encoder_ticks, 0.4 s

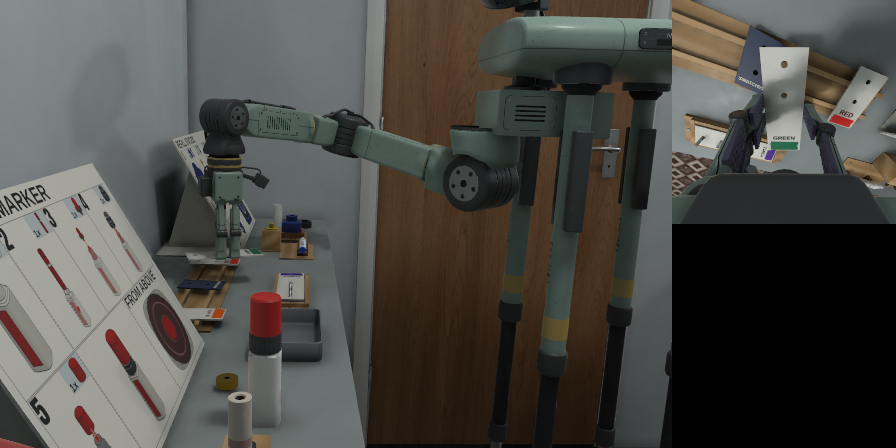R joints 47 100 -82 102 102 -95 34, 719 49 78, 0 0 -100, 39 -92 0, 49. Torso joints 575. Base. Camera 490 1203 359, 1 -98 -20, -100 -2 3
2578,3191,1113,3212,3207,966,2434,49,575,0,0,2048

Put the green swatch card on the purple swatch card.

2595,3170,1158,3367,3218,947,2146,41,574,0,0,2048
